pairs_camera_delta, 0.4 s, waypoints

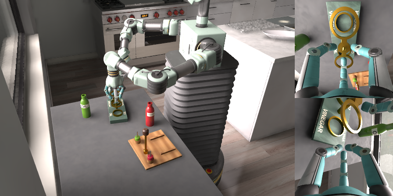R -222 -33 1545, -29 93 -24, -92 -34 -18, 9, tips 0 -12 146, 11 6 147, -11 6 147. L -177 -1 1416, 0 83 56, 75 -37 54, 43, tips 0 29 146, 26 -14 146, -25 -15 146. Base. Camera 880, 0 -84 -55

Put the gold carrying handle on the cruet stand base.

R: position x=+0 y=+0 z=+0 grip=+1 thumb thumb_x=+0 thumb_y=+0 thumb_z=+0 index index_x=+0 index_y=+0 index_z=+0 middle middle_x=+0 middle_y=+0 middle_z=+0 | L: position x=+1 y=-8 z=-6 rotation rx=+0.0 ry=-0.8 rz=-0.6 grip=+4 thumb thumb_x=+0 thumb_y=+2 thumb_z=+0 index index_x=+1 index_y=-1 index_z=+0 middle middle_x=-2 middle_y=-1 middle_z=+0 | base forward=+0 left=+0 turn_left=+0.0
